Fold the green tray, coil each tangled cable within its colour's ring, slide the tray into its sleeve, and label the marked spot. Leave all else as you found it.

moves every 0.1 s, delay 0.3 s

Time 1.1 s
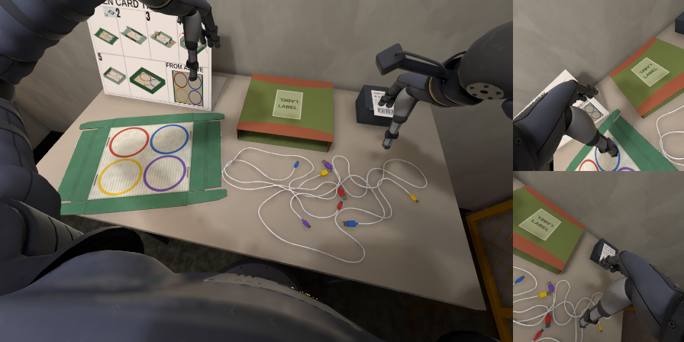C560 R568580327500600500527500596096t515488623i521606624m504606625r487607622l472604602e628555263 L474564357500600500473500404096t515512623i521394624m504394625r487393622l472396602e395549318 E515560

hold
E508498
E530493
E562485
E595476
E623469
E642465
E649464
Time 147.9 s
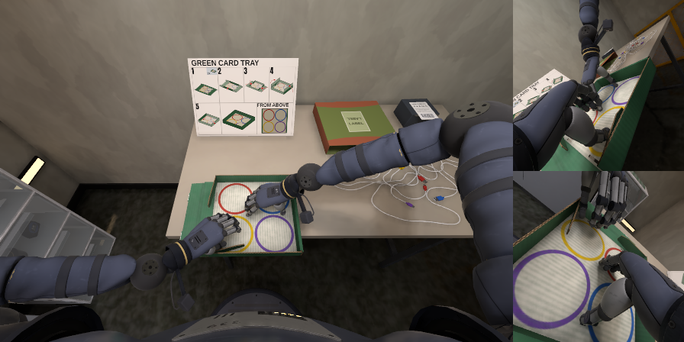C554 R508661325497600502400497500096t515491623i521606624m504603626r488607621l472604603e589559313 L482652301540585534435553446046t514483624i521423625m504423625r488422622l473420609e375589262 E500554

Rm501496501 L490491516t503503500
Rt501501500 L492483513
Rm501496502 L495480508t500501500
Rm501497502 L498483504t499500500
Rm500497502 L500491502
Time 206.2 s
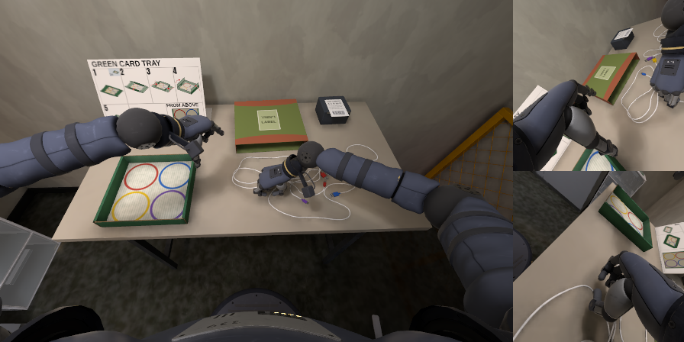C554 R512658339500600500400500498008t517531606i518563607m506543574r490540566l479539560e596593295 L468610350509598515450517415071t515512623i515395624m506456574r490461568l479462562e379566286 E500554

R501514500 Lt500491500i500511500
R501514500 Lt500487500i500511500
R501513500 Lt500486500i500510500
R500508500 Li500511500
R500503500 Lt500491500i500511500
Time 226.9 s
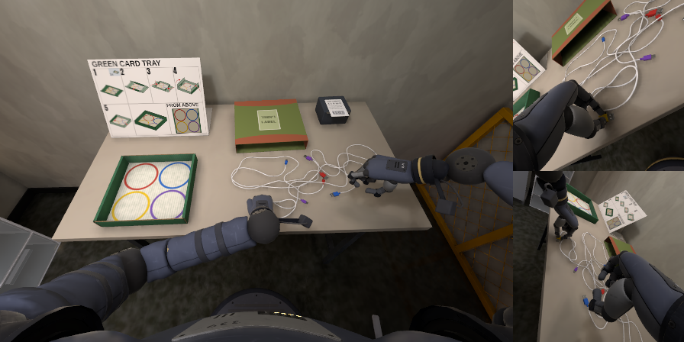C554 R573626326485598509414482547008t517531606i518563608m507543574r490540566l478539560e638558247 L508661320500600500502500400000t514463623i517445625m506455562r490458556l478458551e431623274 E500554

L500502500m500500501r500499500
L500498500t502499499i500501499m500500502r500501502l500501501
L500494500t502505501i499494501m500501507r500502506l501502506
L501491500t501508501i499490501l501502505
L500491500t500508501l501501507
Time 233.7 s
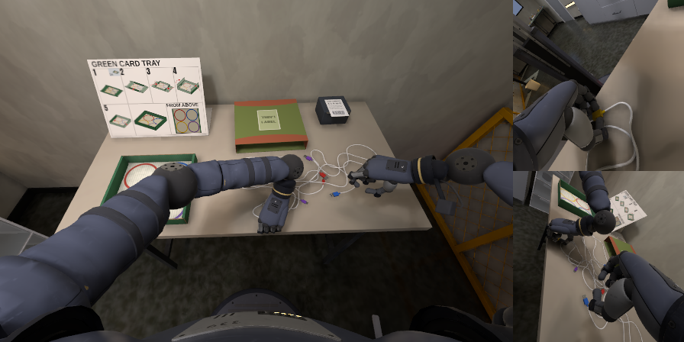C554 R573626325485598509414482547008t517531606i518563608m507543574r490540566l478539560e638558247 L509666317500600500545500589005t518468606i518440608m507456574r490460566l479461560e458592308 E500554

Li501506498m500500497r500500497
Lm500500497r500500497l500500498
Lt500494497m500500497r500500497l500500498
L500500501
L501495504500497500500t500495498m500500497r500499498l500499498
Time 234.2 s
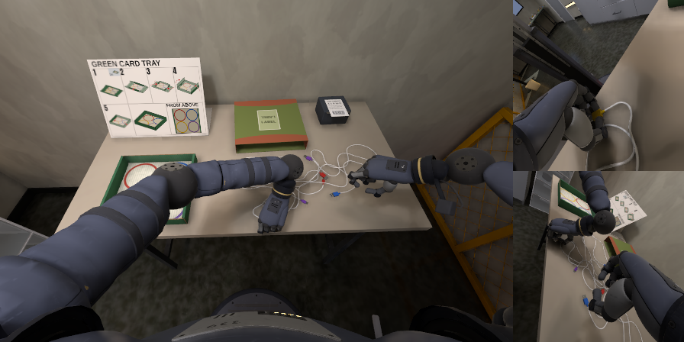C554 R573626325485598509414482547008t517531606i518563608m507543574r490540566l478539560e638558247 L509666317500600500545500589003t518467606i518441607m507456569r490460561l479460555e458592308 E500554

L503491508500493499500m500500497l500499498
L506492518500487500500r499499498
L509497526500482500500t500496498i501506498m500499498r499499499l500499499
L510500527500482500500
L508501523500486500500m500499500r500498499
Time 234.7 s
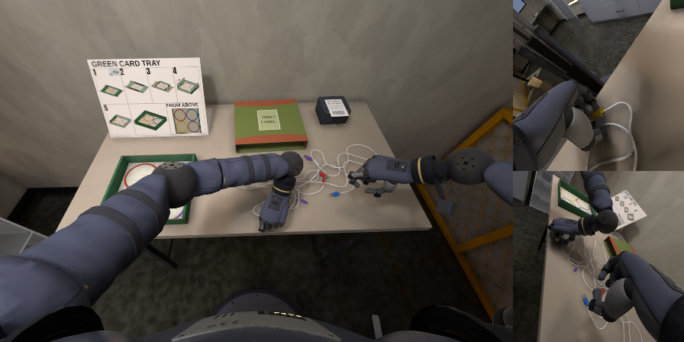C554 R573626325485598509414482547008t517531606i518563608m507543574r490540566l478539560e638558247 L510665319500600500541500591003t517467606i518441608m507456565r491459558l479459552e458591308 E500554

L504500513500492500500
hold
hold
Lr500500501
R500501501499501500500t500504500i501496500 L500501501
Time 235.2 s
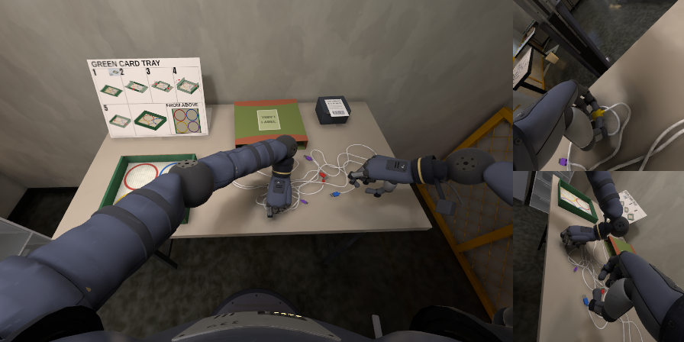C554 R573626325485598509414482547008t517531606i518563608m507543574r490540566l478539560e638558246 L514664330499600499515501599004t517467607i518441608m507455563r490457556l478458551e468588307 E500554

R501507506498507499500t500505500i501495500 L500505501501498500500
R502514512496514497500i501495500 L500508501501496500500l500500501
R502519516495518496500i500495500 L499506501
R502520519495520495500i500495500
R502522519495521495500t500501500i500495500
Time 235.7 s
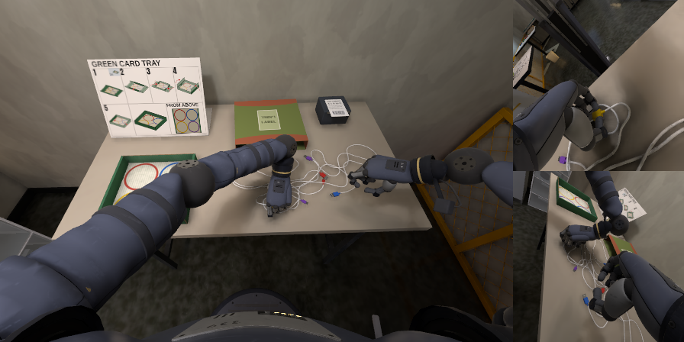C554 R573627326486599508415484551003t517534606i518560608m507543574r490540566l478539560e638558247 L514665331500600500514500599004t517467607i518441608m507455563r490457557l478458551e468589307 E500554

R502522519496521495500t500502500i501495499
R502525520497523495500t500503500
R502528521497525495500t500503500i500498500
R503533524499529497500t500504500
R503537526500531499500t500504500
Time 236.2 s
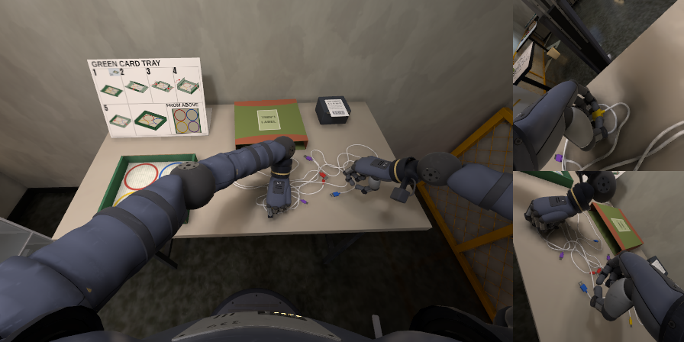C554 R575639337496600501441497581000t518537606i519552608m507543574r490540566l478539560e634568256 L514666331500600501512500599004t517467607i518441608m507455563r490457557l478458552e468589306 E500554

R503537525500530500500t500500499
R502533520500526499500t501502498i501497498m500500498r500501498l501501498
R501520511501516499500m500500497r500500497l501500497
R501507504t501503499i501496498m500500497r500500497l501500497 L500501500
Rt500502499i500497499m500500497r500500497l500500497
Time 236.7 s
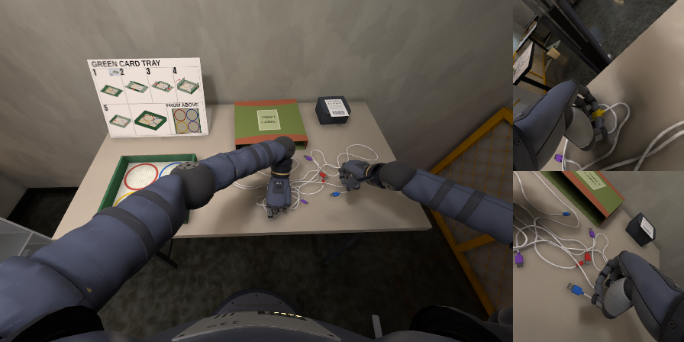C554 R576656348499600499484500599000t517540607i519552609m507543574r490540566l478539560e627583263 L514666331500600501512500599004t517467607i518441608m507455563r490457557l478458552e468589306 E500554

Rm500500497
R499501500r500501498l500501499
R499507500l500501499e499500503
R500513500
R500513501
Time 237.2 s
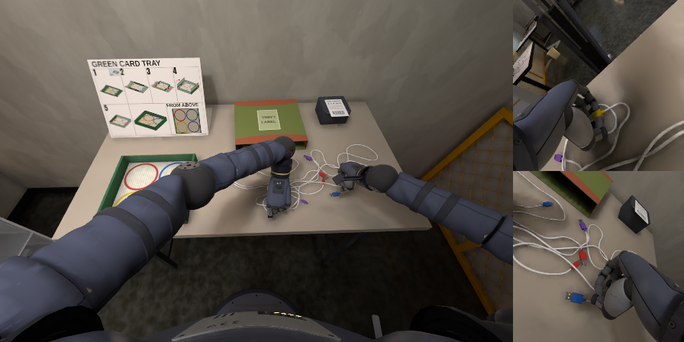C554 R577661351500600500498500600000t518539606i519551608m507543569r490540562l479539556e624588265 L514666331500600501512500599004t517467607i518441608m507455563r490457557l478458552e468589306 E500554

R500512500i500499499
Ri500498498
Rt501504498i501496498m500501499r500501499l500500499
R500502500m500501498r500501498
Rm500500497r500501498l500501498
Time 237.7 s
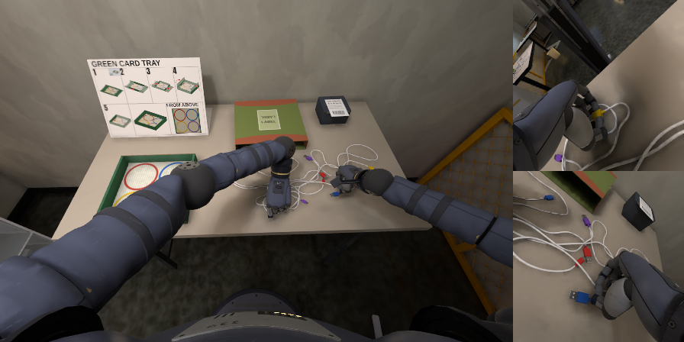C554 R577666351500600500498500600000t518539606i519550608m507543569r490541561l479540555e623590266 L514666331500600500512500599004t517467607i518441608m507455563r490457557l478458552e468589306 E500554

Rm500500497r500501498 L499500500500499500500
L494500500500495500500
L487501500500491500500
Rr500500499 L481501499500485499500
L477501499499480499500
L476501500499474500500e450506501
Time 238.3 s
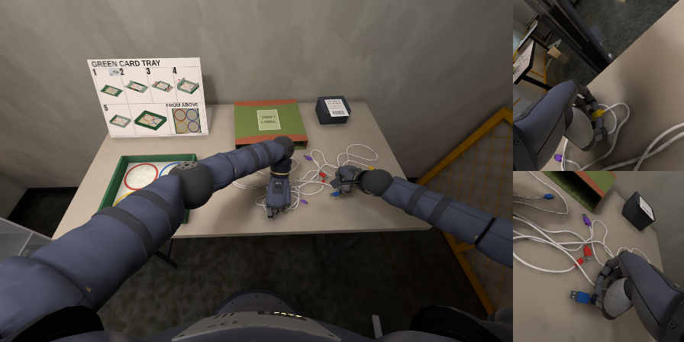C554 R576666352500600501498499600000t518539606i520550607m507544565r490542558l478541553e622590266 L512666331499600501507499600004t517467607i518441608m507455563r490457557l478458552e463590308 E500554

L476501500500469500500
Rl500500499 L476501500500462500500
L477501501500457500500
L479501502500454500500
L482501502500454499500e446507476
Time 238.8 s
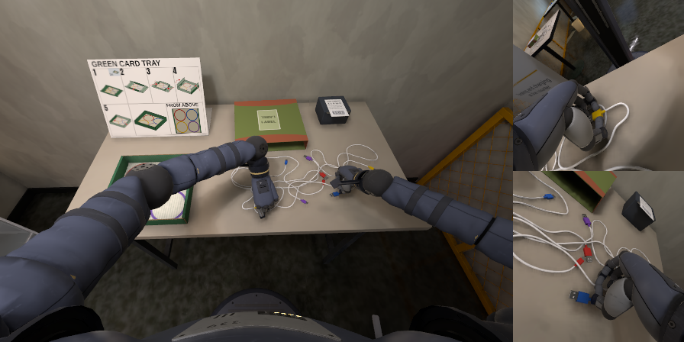C554 R577666351500600501498499600000t518539606i520550607m507544565r490542558l478541553e622590266 L502666331500600500469500595004t517467607i518441608m507455563r490457557l478458552e442593308 E500554

L485501502500456499500e453504476
L488501502500460500500e461502477
L491501501500467500500
L494501501500475500500
L496501502500485500500
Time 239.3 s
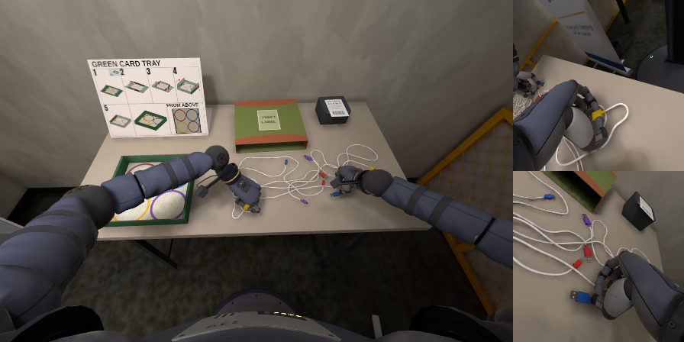C554 R577666352500600501498499600000t518539606i520550607m507544565r490542557l478541552e623590266 L492666331500600500410500543004t517467607i518441608m507455563r490457557l478458552e413598297 E500554

hold
hold
L499501500
R501500500
R500492500499498500500t500502499i500500499m500500502r500500502l501500501
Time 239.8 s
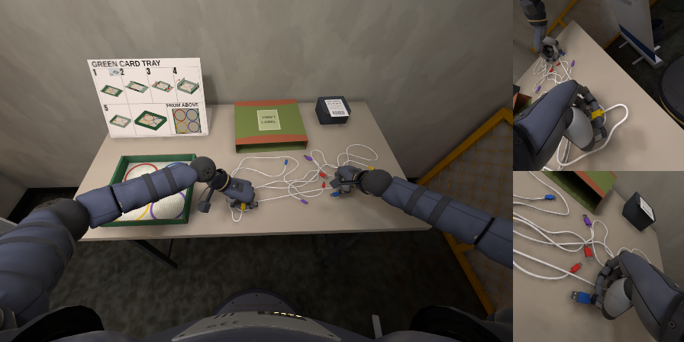C554 R576666352500600501498499600000t518539606i520550607m507544565r490542557l478541552e622590266 L489666332500600500400500506003t517467606i518441609m507455563r490457557l478458552e404599291 E500554

R496483500500495500500t500498500i499506500m499500506r499500504l501498503
R478479497500489500500t500495500i499509500m499499508r500497505l500499504
R460481492500483500500i499508501m500500507r500498506l500499503
R448485490500481500500i499505501m500499503
R444491488500482500500m500500501r500500502l500500502
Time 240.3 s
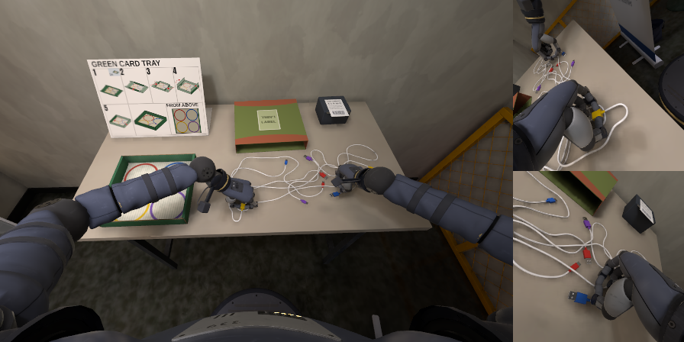C554 R576663351500600500494500600000t518539606i520552607m507544567r490542559l479541553e623588266 L489666331500600500400500506004t517467606i518441609m507455563r490457557l478458552e403598291 E500554

R443495488500484500500r500500502l500500502
R443498488500484500500e481511520
R444504488500484500500l500500502
R446509490500485500500
R455514492499487500500l501500501
